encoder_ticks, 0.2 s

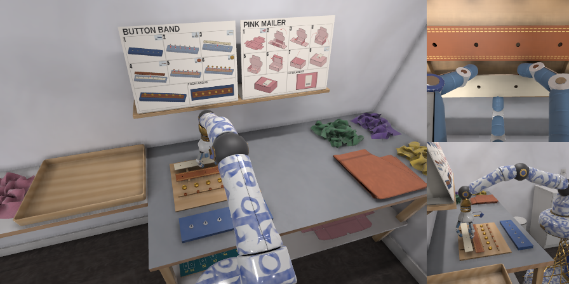R joints 2 66 0 49 -1 63 -61, 695 -22 40, 2 -1 -100, 51 86 0, 59, tips 0 -40 147, 35 19 147, -28 16 148. Torso joints 496. Base. Head -15 41. Camera 23 130 768, 73 -19 -66, -26 -97 0
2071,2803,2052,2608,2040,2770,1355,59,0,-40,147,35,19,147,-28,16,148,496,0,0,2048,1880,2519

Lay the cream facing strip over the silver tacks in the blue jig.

2073,2682,2054,2829,2038,2672,1356,44,0,-40,147,34,20,147,-23,14,146,496,0,0,2048,1880,2519
